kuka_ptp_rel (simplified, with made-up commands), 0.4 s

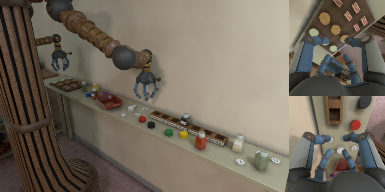R joints 89 65 -109 113 59 -84 -105, 501 -463 1003, 0 -1 -100, -72 70 0, 61, tips 0 -40 179, 40 0 178, 0 41 179, -40 0 178. L joints -75 -55 81 115 55 -97 100, 441 559 1036, 0 0 -100, 0 -100 0, 75, tips 0 47 179, 47 0 179, 0 -47 179, -47 0 179. Torso joints 574. Base. Camera -476 -1263 1531, 71 59 -39, 64 -77 1

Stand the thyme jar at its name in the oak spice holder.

R: PTP_REL {A1 -8.67, A2 -1.34, A3 -2.98, A4 6.34, A5 -3.14, A6 -1.82, A7 0.25}
R: GRIP(61.3)
